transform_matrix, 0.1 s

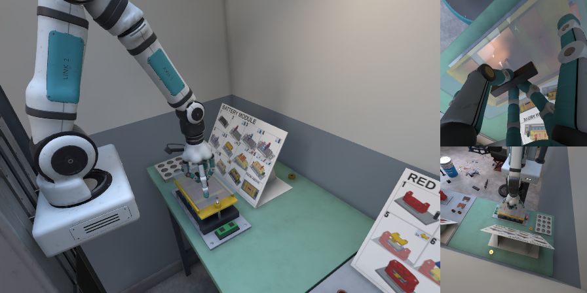R 398 69 140, 0 0 -100, 100 4 0, 10, tips 0 -13 146, 91 -30 145, 7 10 146, -7 10 146, -89 -29 145. Base. Camera 161 -600 656, 38 78 -49, 87 -48 -10
matrix: -0.036 0.999 0.001 0.398 0.999 0.036 0.000 0.069 0.000 0.001 -1.000 0.140; gripper: 0.010; thumb: 0.000 -0.013 0.146; index: 0.091 -0.030 0.145; middle: 0.007 0.010 0.146; ring: -0.007 0.010 0.146; little: -0.089 -0.029 0.145
base: 0.000 0.000 0.000

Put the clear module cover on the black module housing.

matrix: -0.036 0.999 0.002 0.397 0.999 0.036 0.000 0.069 0.000 0.002 -1.000 0.134; gripper: 0.000; thumb: 0.000 0.011 0.128; middle: -0.001 -0.010 0.133; ring: 0.001 -0.009 0.133
